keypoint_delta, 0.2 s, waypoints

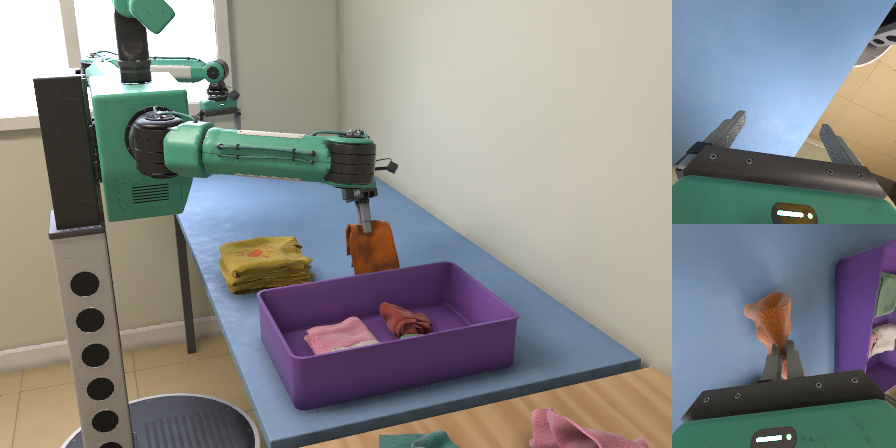R 65 611 1646, 13 92 -38, 31 -40 -86, 8. L -381 507 2241, 0 100 0, -84 0 -55, 110. Base. Camera 740, -1 34 94, 100 2 0

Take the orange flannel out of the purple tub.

R493511516507495490504497498 L500500500 B500500500
